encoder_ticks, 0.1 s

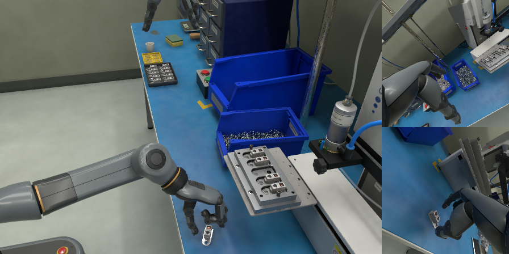R joints 18 21 -22 77 -15 -58 31, 649 -319 40, 6 -39 -92, 99 -8 10, 32, tips 17 13 124, 26 79 125, 6 44 75, -13 40 67. L joints 90 44 -66 100 63 -87 74, 627 -6 423, 0 0 -100, -100 0 0, 96, tips 17 13 122, 29 -106 123, 6 -107 125, -18 -107 121. Torso joints 730. Camera 502 -787 692, 18 79 -59, 98 -22 0
2251,2289,1802,2926,1881,1383,2400,32,17,13,124,26,79,125,6,44,75,-13,40,67,3069,2543,1300,3181,2766,1057,2890,96,17,13,122,29,-106,123,6,-107,125,-18,-107,121,730

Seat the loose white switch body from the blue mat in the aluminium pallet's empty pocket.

2228,2342,1876,2988,2216,1469,2056,32,17,13,124,27,79,125,6,44,74,-13,40,67,3068,2544,1299,3180,2766,1059,2889,96,17,13,122,29,-106,123,6,-107,125,-18,-107,121,731
